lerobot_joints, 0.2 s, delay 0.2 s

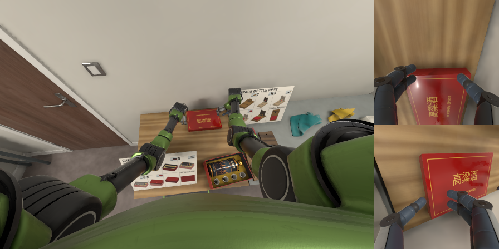R joints 17 30 54 -15 -80 -103, 617 -358 871, 2 42 -91, 3 90 42, 40, tips 0 -29 146, 12 28 146, -12 28 147. L joints -27 26 56 -11 -43 -154, 626 -58 858, -1 -10 -99, 99 -15 1, 79, tips 0 49 145, 12 -48 146, -12 -48 147. Torso joints 741. Base. Camera 100 -11 1727, 47 -6 -88, -13 -99 0
{"right_j1.pos": 17.4, "right_j2.pos": 30.1, "right_j3.pos": 54.1, "right_j4.pos": -14.5, "right_j5.pos": -80.2, "right_j6.pos": -103.3, "right_grip.pos": 32, "right_thumb_x.pos": 0.0, "right_thumb_y.pos": -29.2, "right_thumb_z.pos": 145.7, "right_index_x.pos": 11.5, "right_index_y.pos": 28.0, "right_index_z.pos": 146.4, "right_middle_x.pos": -11.5, "right_middle_y.pos": 27.8, "right_middle_z.pos": 146.5, "left_j1.pos": -27.2, "left_j2.pos": 26.2, "left_j3.pos": 56.3, "left_j4.pos": -11.3, "left_j5.pos": -42.6, "left_j6.pos": -153.8, "left_grip.pos": 63, "left_thumb_x.pos": 0.0, "left_thumb_y.pos": 48.7, "left_thumb_z.pos": 145.4, "left_index_x.pos": 11.5, "left_index_y.pos": -47.6, "left_index_z.pos": 146.5, "left_middle_x.pos": -11.5, "left_middle_y.pos": -47.9, "left_middle_z.pos": 146.8, "t1.pos": 740.5, "forward.pos": 0.0, "left.pos": 0.0, "turn_left.pos": 0.0}

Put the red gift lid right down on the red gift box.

{"right_j1.pos": 16.5, "right_j2.pos": 33.2, "right_j3.pos": 41.4, "right_j4.pos": -15.2, "right_j5.pos": -71.2, "right_j6.pos": -100.0, "right_grip.pos": 32, "right_thumb_x.pos": 0.0, "right_thumb_y.pos": -29.3, "right_thumb_z.pos": 145.7, "right_index_x.pos": 11.5, "right_index_y.pos": 28.1, "right_index_z.pos": 146.3, "right_middle_x.pos": -11.5, "right_middle_y.pos": 28.1, "right_middle_z.pos": 146.3, "left_j1.pos": -27.3, "left_j2.pos": 29.9, "left_j3.pos": 43.2, "left_j4.pos": -14.0, "left_j5.pos": -33.3, "left_j6.pos": -150.4, "left_grip.pos": 63, "left_thumb_x.pos": 0.0, "left_thumb_y.pos": 49.0, "left_thumb_z.pos": 145.4, "left_index_x.pos": 11.5, "left_index_y.pos": -48.0, "left_index_z.pos": 146.5, "left_middle_x.pos": -11.5, "left_middle_y.pos": -48.4, "left_middle_z.pos": 146.7, "t1.pos": 740.5, "forward.pos": 0.2, "left.pos": 0.0, "turn_left.pos": 0.0}
